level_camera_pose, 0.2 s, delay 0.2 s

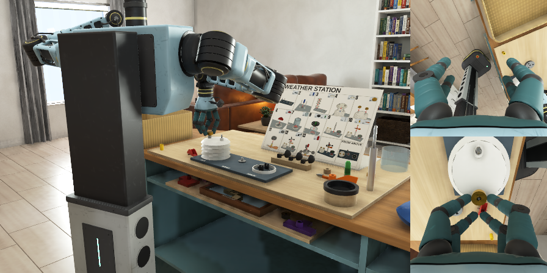R -1 312 1391, 0 100 0, -73 0 -68, 25, tips 19 -19 131, 19 22 131, -19 10 131, -19 -9 132. L -356 105 1517, 0 100 0, 94 0 33, 94, tips 19 55 131, 19 -55 131, -19 -55 131, -19 55 131. Base. Camera 1292, 0 23 97, 100 2 0
R500578598500600500427500432025t500500500i500500500m500500500r500500500 L411526629500600500594500533094t500500500i500500500m500500500r500500500 B500500500

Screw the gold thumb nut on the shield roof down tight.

R500578598500600500420500440005t500521490i500469485m500470481r500530480 L411526629500600500594500533095t500501500i500500499
